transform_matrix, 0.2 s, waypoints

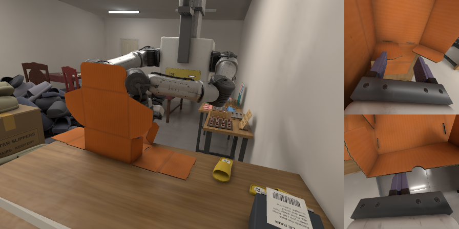R 410 -69 50, 64 -5 -77, -8 -100 0, 0. L 582 -17 108, -18 3 -98, -98 10 18, 65. Base. Camera 1108 239 351, -92 -25 -30, -29 95 8
right matrix: 0.764 -0.080 0.640 0.410 -0.061 -0.997 -0.052 -0.069 0.642 0.001 -0.766 0.050; gripper: 0.000
left matrix: -0.108 -0.978 -0.178 0.582 -0.994 0.104 0.034 -0.017 -0.015 0.181 -0.983 0.108; gripper: 0.065
base: 0.000 0.000 0.000

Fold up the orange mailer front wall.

right matrix: 0.764 -0.080 0.640 0.428 -0.061 -0.997 -0.052 -0.070 0.642 0.000 -0.767 0.065
left matrix: -0.110 -0.973 -0.203 0.579 -0.994 0.104 0.037 -0.016 -0.015 0.205 -0.979 0.102; gripper: 0.064
